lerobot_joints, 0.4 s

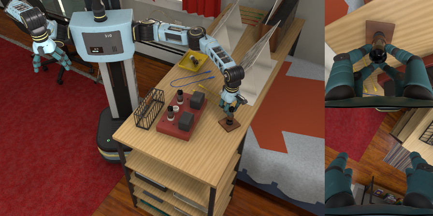R joints 154 22 -129 74 -34 102 127, 459 -136 1197, 0 0 -100, 0 100 0, 112, tips 19 -66 131, 19 66 131, -19 66 131, -19 -66 131. L joints 105 67 -108 49 -83 89 -75, 490 620 896, 0 0 -100, 56 -83 0, 20, tips 19 17 129, 19 -19 131, -19 -5 130, -19 4 130. Torso joints 609. Base. Camera 1462 353 1969, -68 -3 -73, 2 100 -6
{"right_j1.pos": 154.3, "right_j2.pos": 22.0, "right_j3.pos": -128.5, "right_j4.pos": 74.0, "right_j5.pos": -34.2, "right_j6.pos": 102.0, "right_j7.pos": 127.4, "right_grip.pos": 100, "right_thumb_x.pos": 18.6, "right_thumb_y.pos": -65.9, "right_thumb_z.pos": 131.2, "right_index_x.pos": 18.6, "right_index_y.pos": 65.7, "right_index_z.pos": 131.2, "right_middle_x.pos": -18.6, "right_middle_y.pos": 65.7, "right_middle_z.pos": 131.2, "right_ring_x.pos": -18.6, "right_ring_y.pos": -65.7, "right_ring_z.pos": 131.2, "left_j1.pos": 104.7, "left_j2.pos": 67.4, "left_j3.pos": -108.3, "left_j4.pos": 48.6, "left_j5.pos": -83.0, "left_j6.pos": 89.3, "left_j7.pos": -75.3, "left_grip.pos": 18, "left_thumb_x.pos": 19.4, "left_thumb_y.pos": 17.3, "left_thumb_z.pos": 129.3, "left_index_x.pos": 18.6, "left_index_y.pos": -18.9, "left_index_z.pos": 130.6, "left_middle_x.pos": -18.6, "left_middle_y.pos": -4.6, "left_middle_z.pos": 130.1, "left_ring_x.pos": -18.6, "left_ring_y.pos": 4.1, "left_ring_z.pos": 129.8, "t1.pos": 609.1, "forward.pos": 0.0, "left.pos": 0.0, "turn_left.pos": 0.0}

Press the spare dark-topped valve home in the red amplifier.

{"right_j1.pos": 154.3, "right_j2.pos": 22.1, "right_j3.pos": -128.5, "right_j4.pos": 74.1, "right_j5.pos": -34.2, "right_j6.pos": 102.0, "right_j7.pos": 127.4, "right_grip.pos": 100, "right_thumb_x.pos": 18.6, "right_thumb_y.pos": -65.8, "right_thumb_z.pos": 131.2, "right_index_x.pos": 18.6, "right_index_y.pos": 65.7, "right_index_z.pos": 131.2, "right_middle_x.pos": -18.6, "right_middle_y.pos": 65.7, "right_middle_z.pos": 131.2, "right_ring_x.pos": -18.6, "right_ring_y.pos": -65.7, "right_ring_z.pos": 131.2, "left_j1.pos": 106.9, "left_j2.pos": 69.8, "left_j3.pos": -108.0, "left_j4.pos": 54.5, "left_j5.pos": -84.5, "left_j6.pos": 90.7, "left_j7.pos": -74.8, "left_grip.pos": 5, "left_thumb_x.pos": 18.4, "left_thumb_y.pos": -11.2, "left_thumb_z.pos": 113.8, "left_index_x.pos": 19.6, "left_index_y.pos": 25.6, "left_index_z.pos": 98.1, "left_middle_x.pos": -18.6, "left_middle_y.pos": 34.4, "left_middle_z.pos": 94.1, "left_ring_x.pos": -18.6, "left_ring_y.pos": -34.9, "left_ring_z.pos": 93.8, "t1.pos": 609.1, "forward.pos": 0.0, "left.pos": 0.1, "turn_left.pos": 0.0}
